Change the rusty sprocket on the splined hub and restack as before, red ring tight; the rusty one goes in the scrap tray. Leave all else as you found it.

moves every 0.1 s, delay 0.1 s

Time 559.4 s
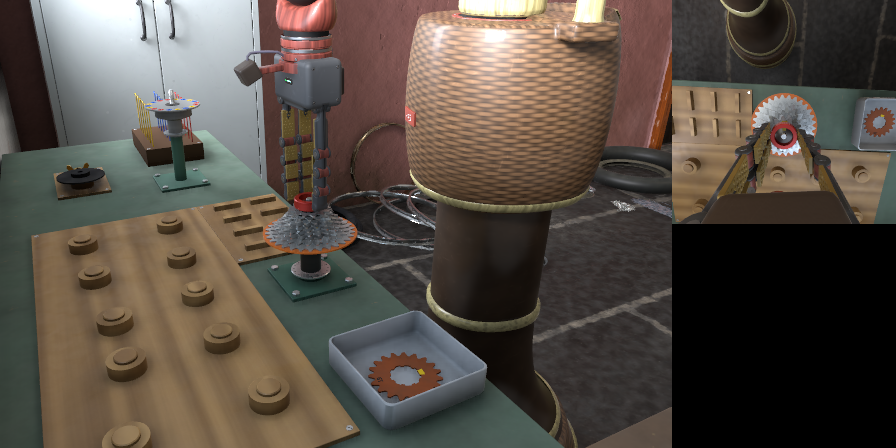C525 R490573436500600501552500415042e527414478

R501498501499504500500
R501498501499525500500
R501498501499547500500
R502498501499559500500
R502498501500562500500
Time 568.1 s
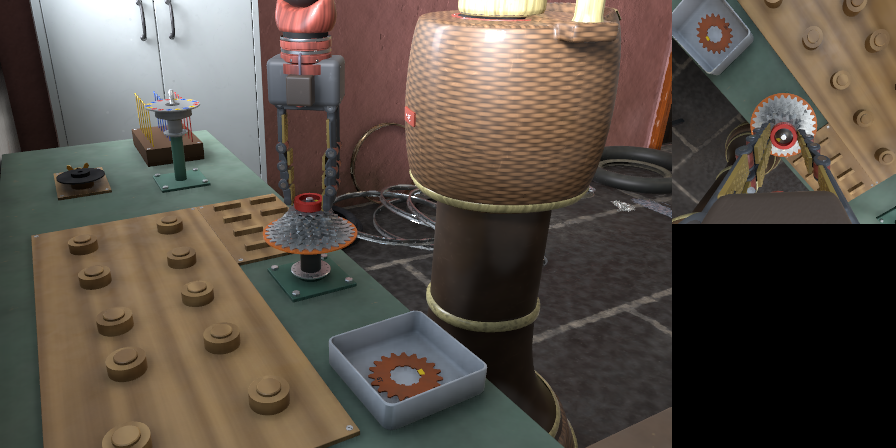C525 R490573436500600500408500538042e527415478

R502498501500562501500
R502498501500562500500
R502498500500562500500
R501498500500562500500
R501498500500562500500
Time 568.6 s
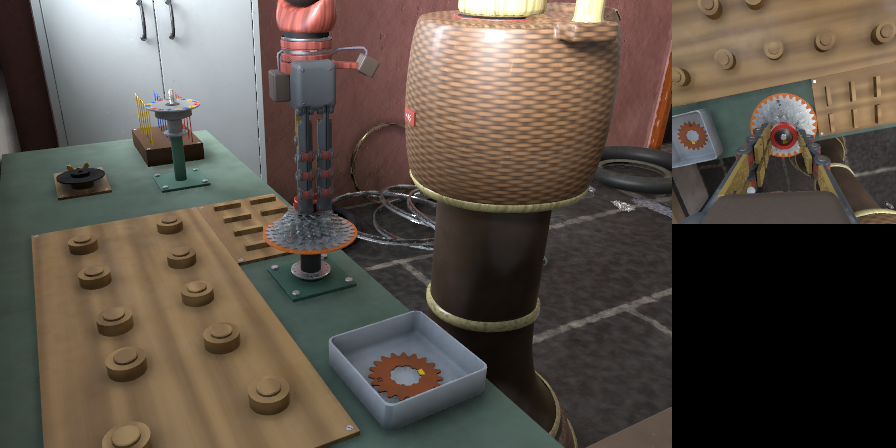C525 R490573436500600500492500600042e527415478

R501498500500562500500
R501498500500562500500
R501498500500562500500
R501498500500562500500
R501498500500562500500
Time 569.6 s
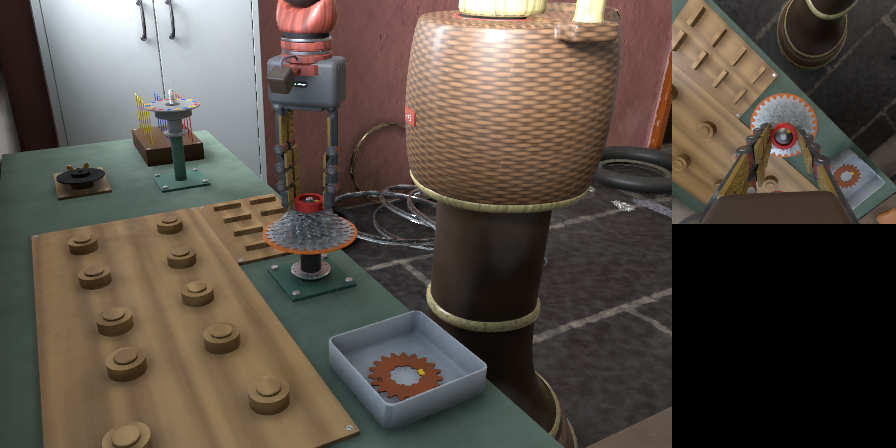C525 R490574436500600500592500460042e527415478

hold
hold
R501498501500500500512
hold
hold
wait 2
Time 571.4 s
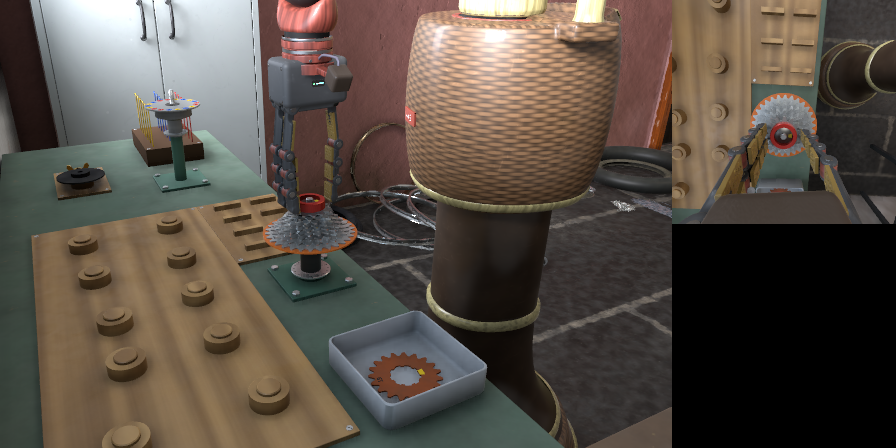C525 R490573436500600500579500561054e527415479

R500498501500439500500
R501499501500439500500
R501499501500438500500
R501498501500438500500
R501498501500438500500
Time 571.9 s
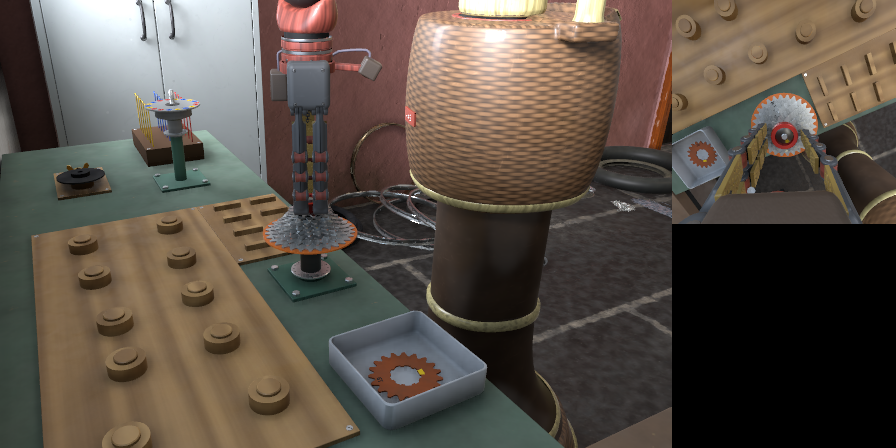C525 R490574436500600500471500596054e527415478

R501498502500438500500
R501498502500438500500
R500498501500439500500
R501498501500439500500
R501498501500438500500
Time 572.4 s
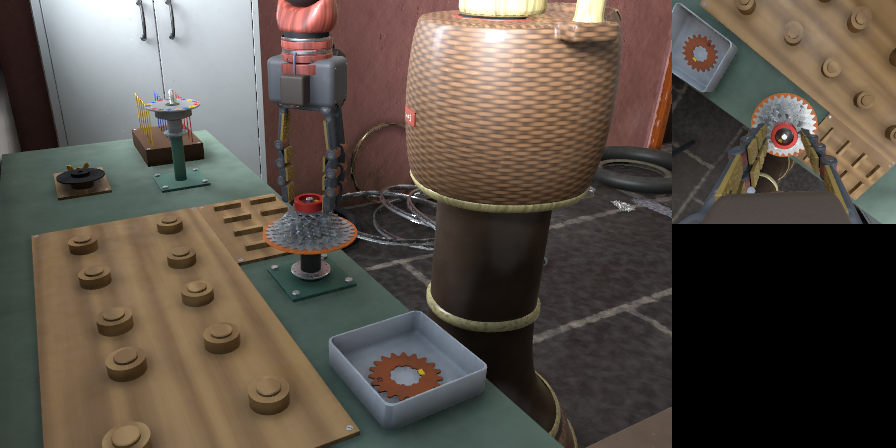C525 R490573436500600500402500519054e527415478

R501498501500438500500
R501498501500438500500
R501499501500439500500
R501498501500439500500
R501498501499438500500
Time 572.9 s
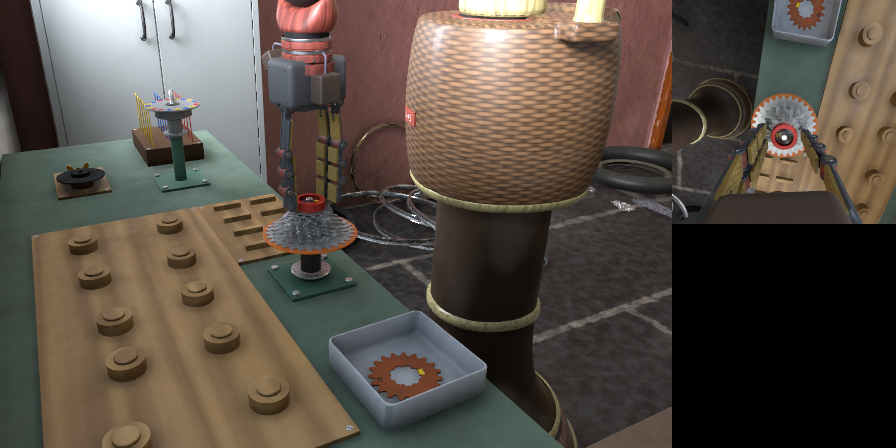C525 R490574436500600500438500421054e527415478

R501498501499438500500
R501498502500438500500
R501498501500438500500
R501498501500452500478
R500499501500475500500
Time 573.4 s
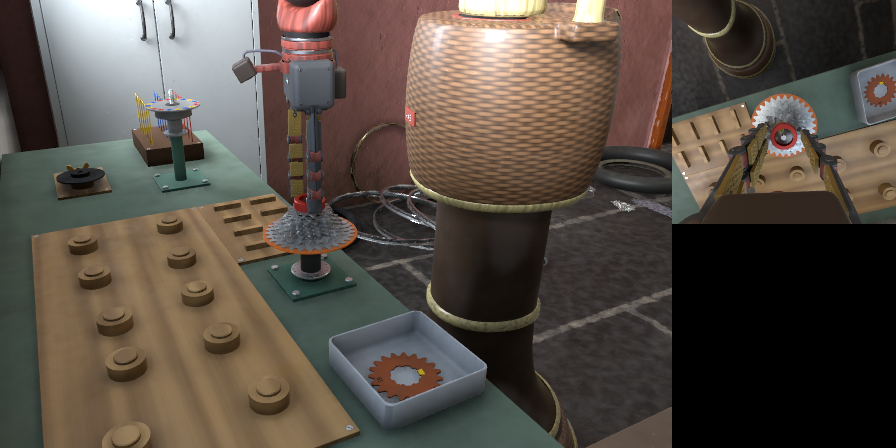C525 R490573436500600500532500405054e527415478

hold
hold
hold
hold
hold
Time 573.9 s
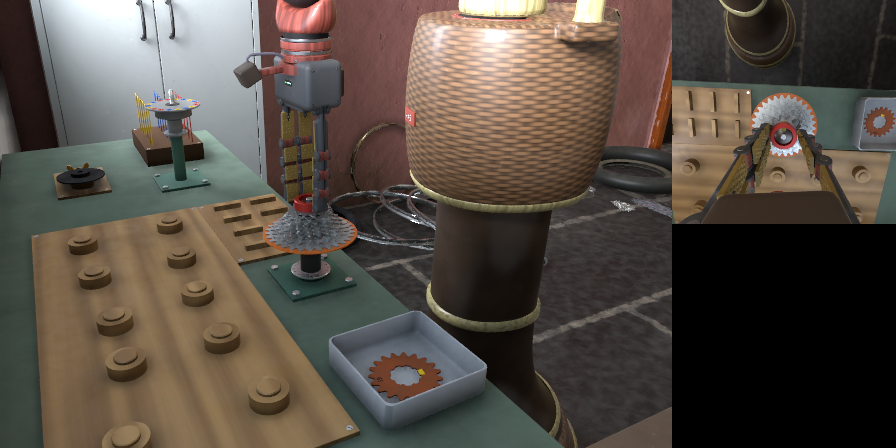C525 R490574436500600500552500414043e527415478

hold
hold
hold
R502498501500513500500
R502498501500536500500
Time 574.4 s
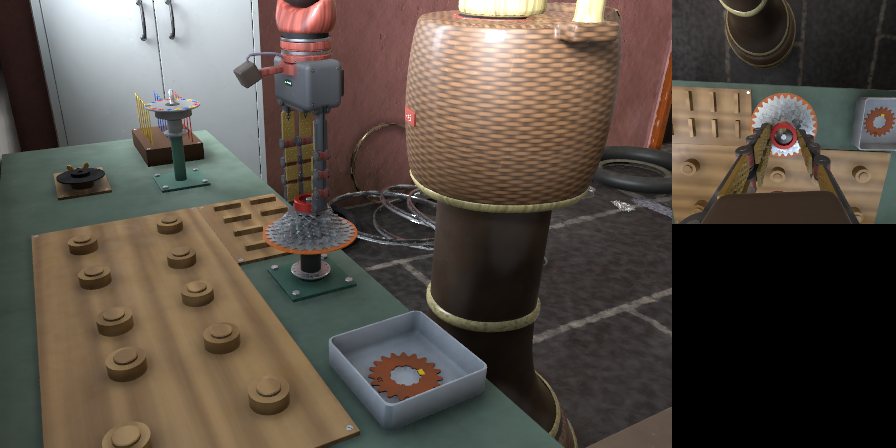C525 R490574436500600500551500414042e527415478

R502498501500554500500
R502498501500561500500
R502498501500563500500
R502498501500563500500
R502498501500563500500
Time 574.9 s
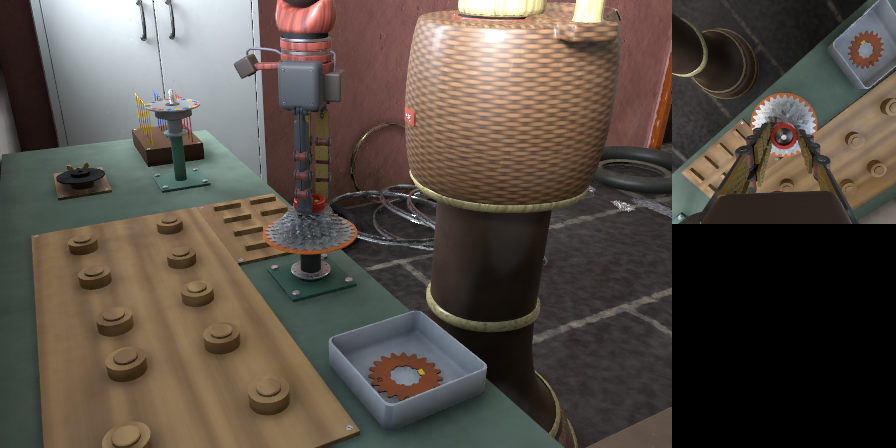C525 R490574436500600500469500405042e527415478

R502498501500562500500
R502498501500562500500
R502498501500562500500
R502498500500563500500
R502498500500563500500
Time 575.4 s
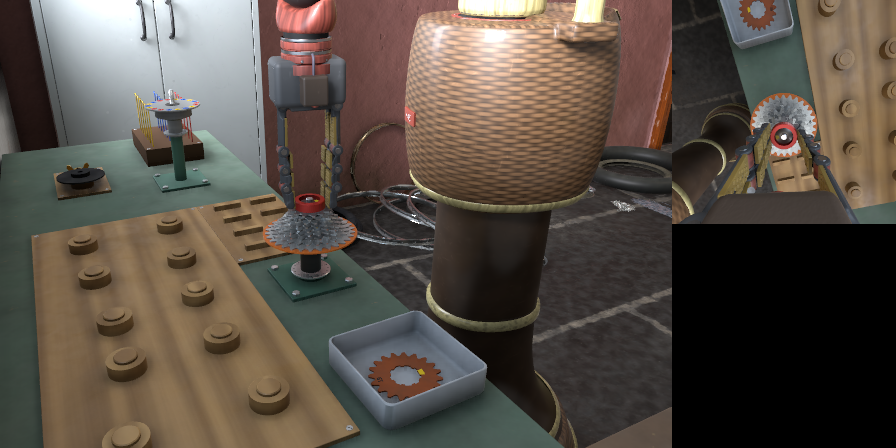C525 R490574436500600500401500484042e527415478

R502498500500563500500
R501498500500562500500
R501498500500562501500
R501498500500562501500
R501498500500563501500
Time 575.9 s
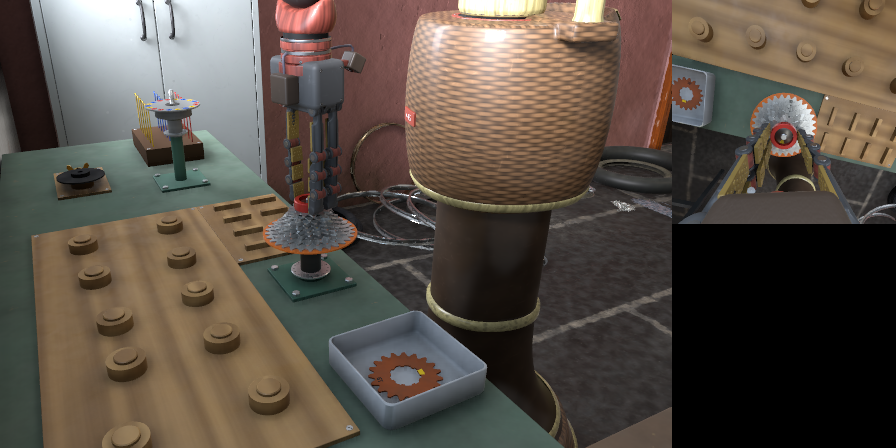C525 R490574436500600500450500586042e527415478

R501498500500563501500
R501498500500563501500
R501498501500562500500
R501498501500562500500
R501498501500562500500
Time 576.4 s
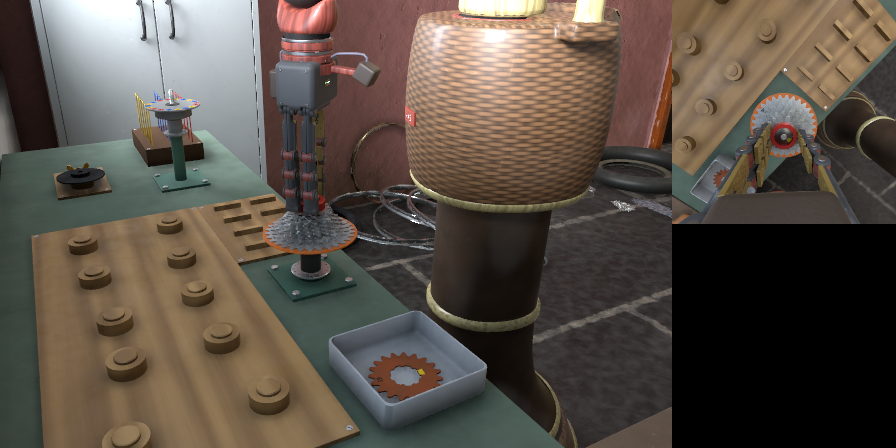C525 R490574436500600500544500590042e527415478

R501498501500562500500
R501498501500562500500
R501498501500562500500
R501498501500562500500
R501498501500549500500
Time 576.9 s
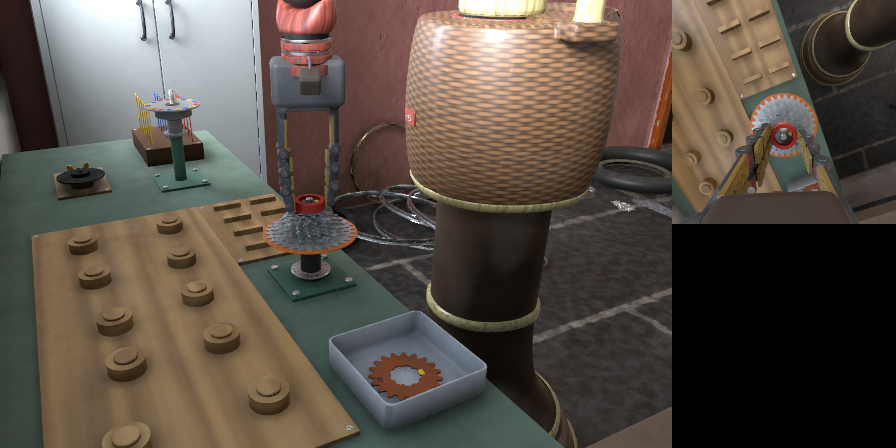C525 R490574436500600500600500490042e527415478

R501498501500526500500
hold
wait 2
R501498501500500500512
hold
hold
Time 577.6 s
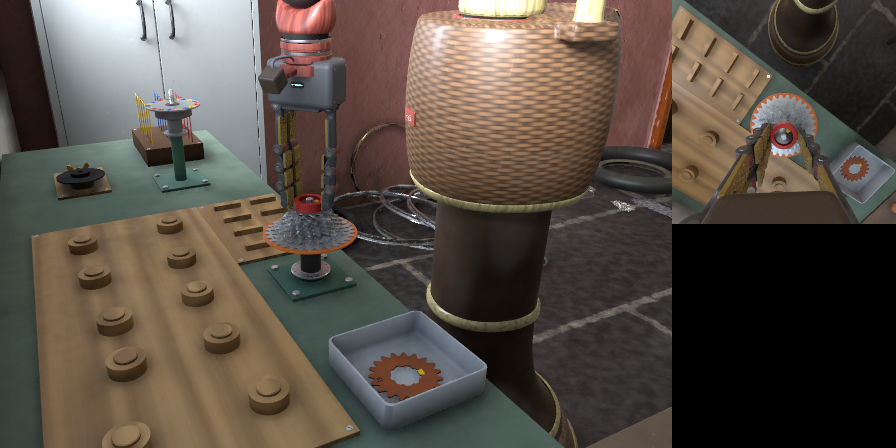C525 R490574436500600500591500458042e527415478

hold
hold
hold
R501498502500488500500
R501498502500466500500
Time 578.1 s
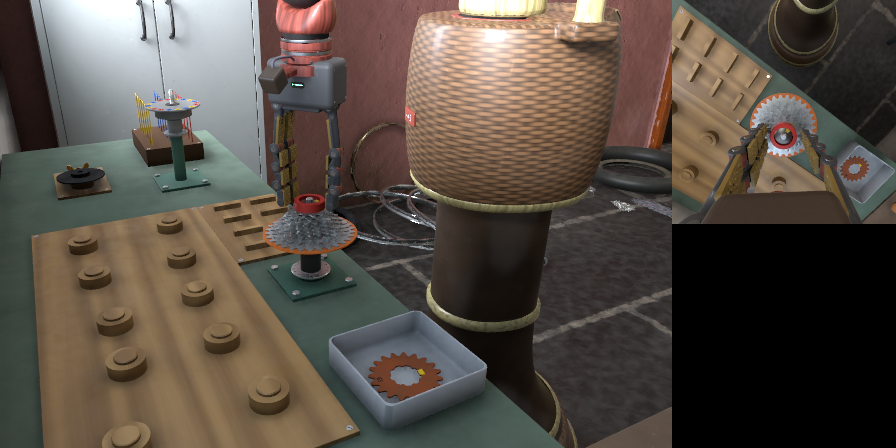C525 R490574436500600500591500459054e527415478

R501498501500450500500
R501498501499444500500
R501498501499443500500
R501498502500443500500
R501498501500443500500
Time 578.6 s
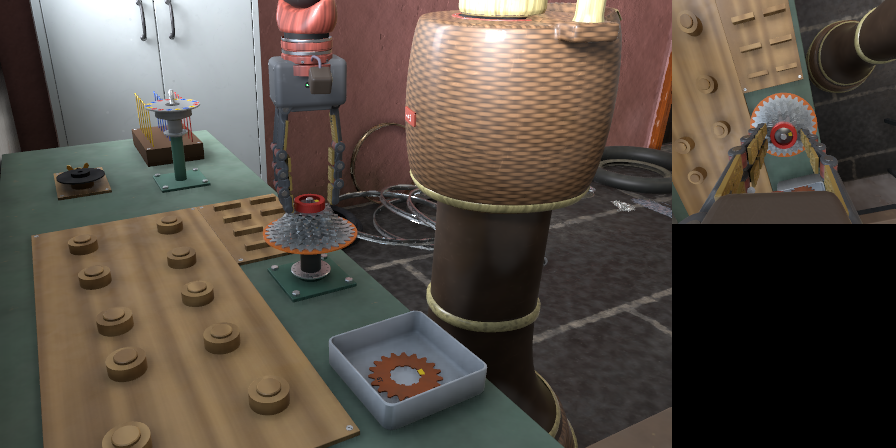C525 R490574436500600500589500545054e527415479

R501498501500443500500
R500498501500443500500
R501498501500444500500
R501498501500444500500
R501499501500443500500
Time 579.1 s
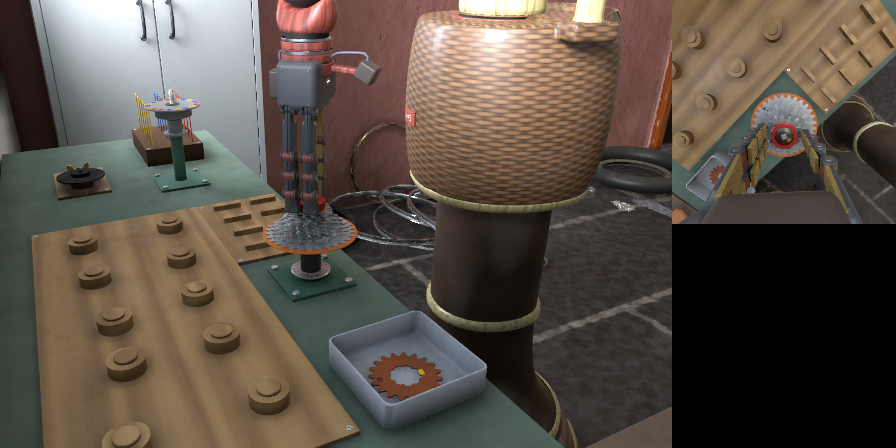C525 R490574436500600500510500600054e527415478

R501499502500443500500
R501498502500443500500
R500498501500443500500
R500498501500443500500
R501498501500443500500
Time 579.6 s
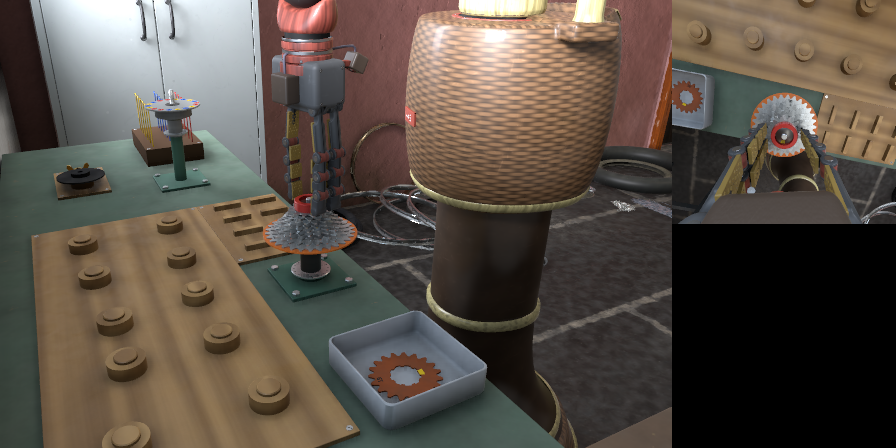C525 R490574436500600500427500569054e527415479

R501498501500444500500
R501498501500444500500
R501498501500443500500
R501498501500455500478
R501498501500477500500
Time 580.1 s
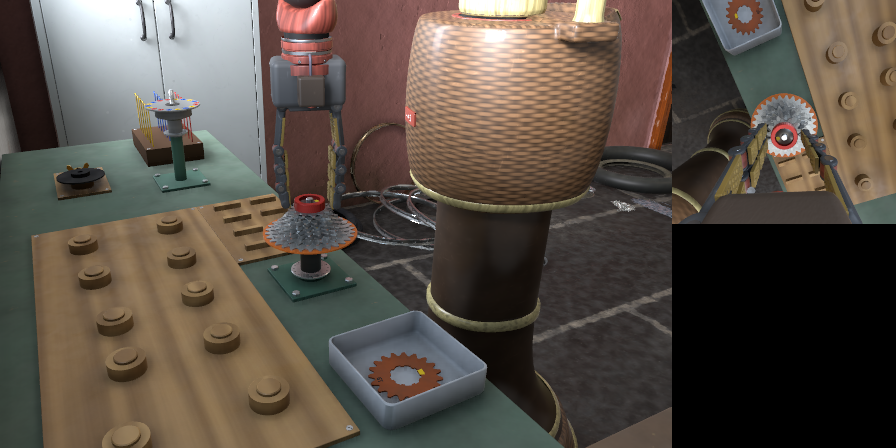C525 R490574436500600500403500475054e527415478

hold
hold
hold
hold
hold
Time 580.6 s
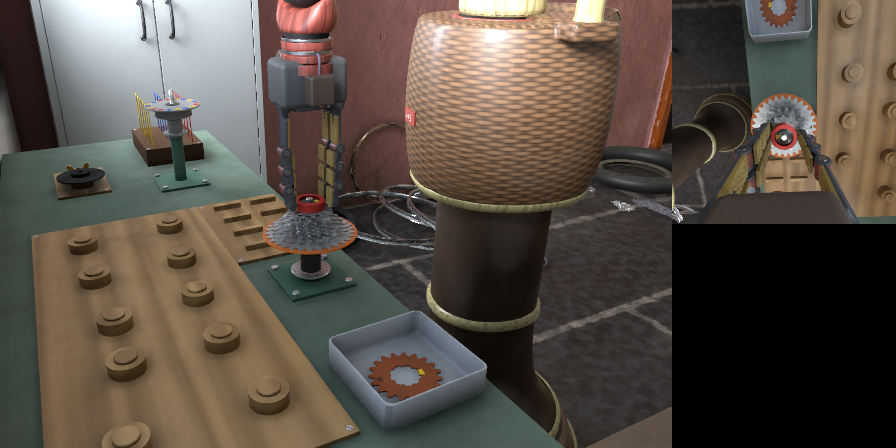C525 R490574436500600500410500456043e527415478

hold
hold
hold
R501499502500512500500
R501499502499533500500
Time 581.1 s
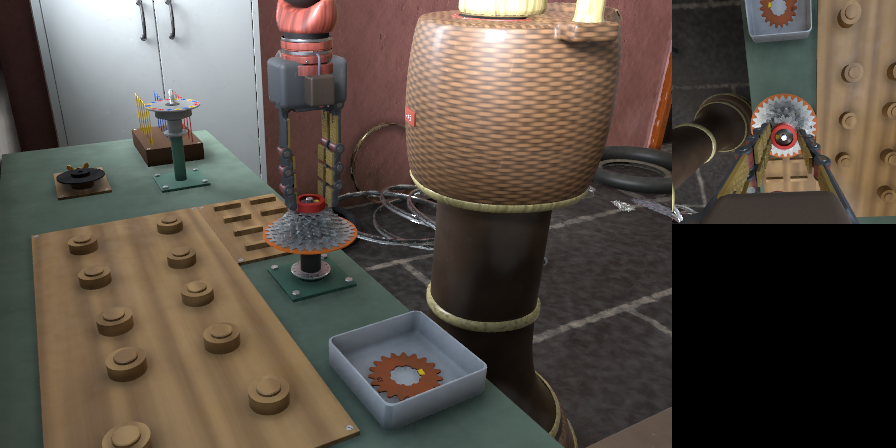C525 R490574436500600500410500457042e527415478

R501499502499550500500
R501499502500556500500
R501499502500557500500
R502499502500557500500
R502499501500558500500
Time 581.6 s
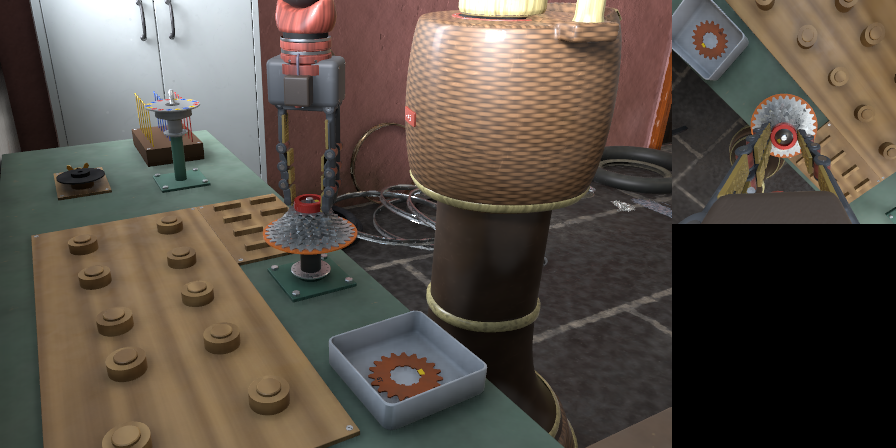C525 R490574436500600500410500543042e527415479

R502499501500558500500
R502499501500557500500
R502499501500557500500
R502499501500557500500
R502499501500557500500
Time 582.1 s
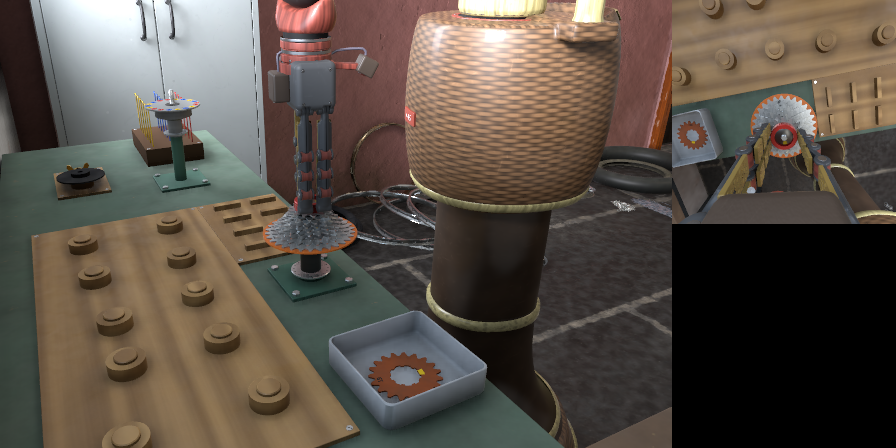C525 R490574436500600500489500599042e527415479

R502499501500557500500
R502499501500558500500
R501499501500559500500
R500499502500560500500
R501498501500547500500
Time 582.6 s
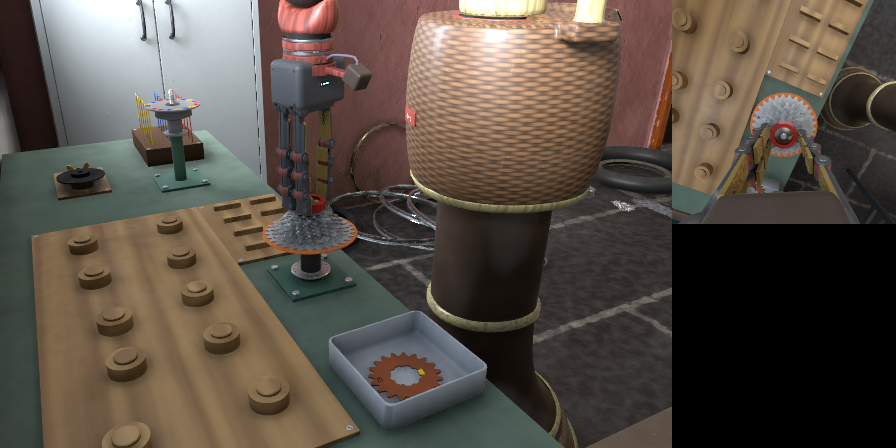C525 R490574436500600500571500571043e527415478

R501498502500526500500
hold
hold
hold
R501498501499501500518
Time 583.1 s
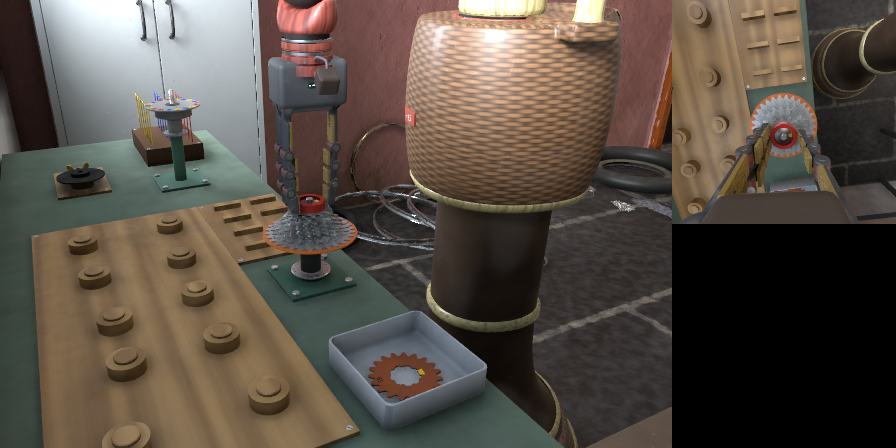C525 R490574436500600500593500536042e527415478

hold
hold
hold
R501498501500501500500
hold
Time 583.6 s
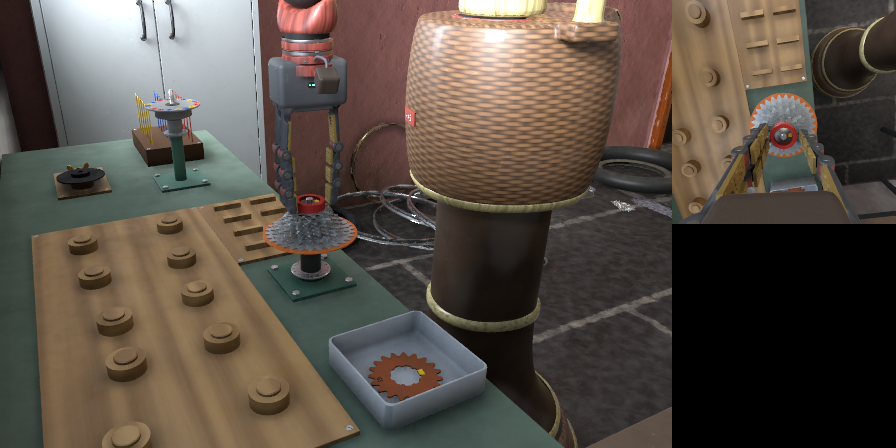C525 R490574436500600500594500535057e527415479

hold
hold
R500495501
R501488501
R501477502
R502465503
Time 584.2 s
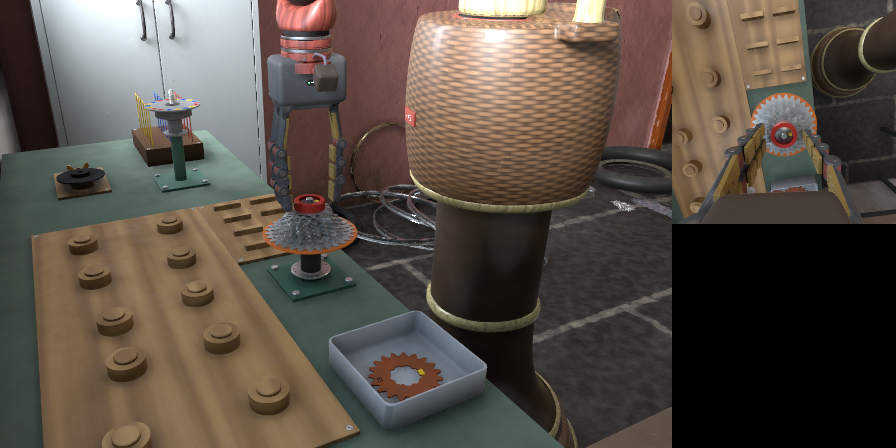C525 R490571436500600500594500534060e528412480

R505456506
R510452511
R514455514
R514462515
R512473514
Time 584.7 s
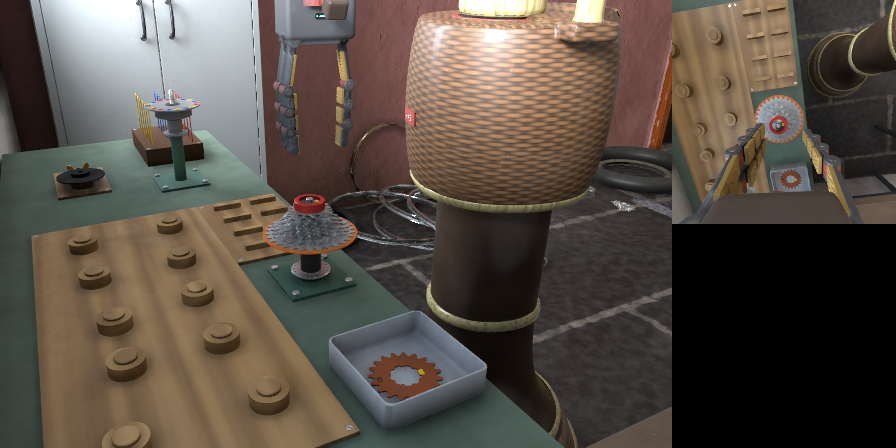C525 R493552440500600499594501534060e536399489

R508482509
R505490505
hold
hold
hold
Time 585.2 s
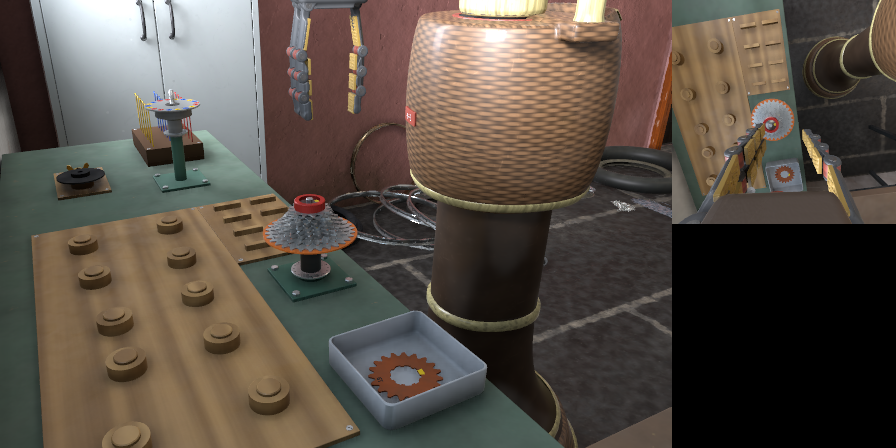C525 R497544443500600500594500535060e540393494

hold
hold
R501498502
hold
hold
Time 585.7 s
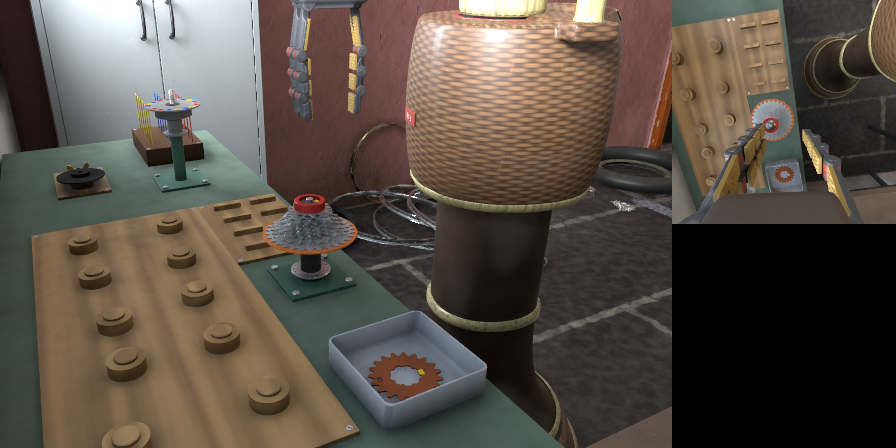C525 R497544444500600500594500535060e540393495

hold
hold
hold
hold
hold
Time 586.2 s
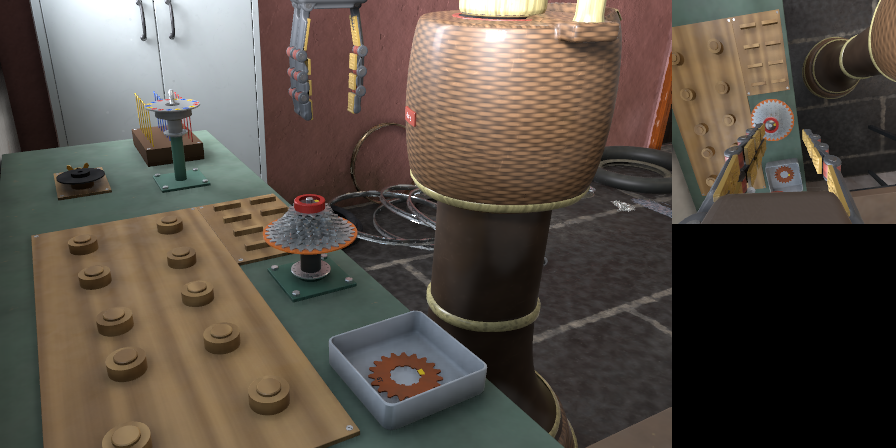C525 R497544444500600500594500535060e540393495

done
